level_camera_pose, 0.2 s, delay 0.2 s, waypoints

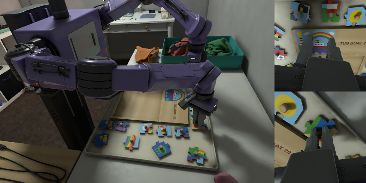R 188 507 472, 0 100 0, 66 0 -75, 11. L 204 412 649, 0 100 0, -40 0 -92, 30. Base. Camera 534, -6 58 81, 100 10 0
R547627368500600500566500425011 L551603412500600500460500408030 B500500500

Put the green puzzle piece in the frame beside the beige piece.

R539616376499600500552500414006 L552606410 B500500499
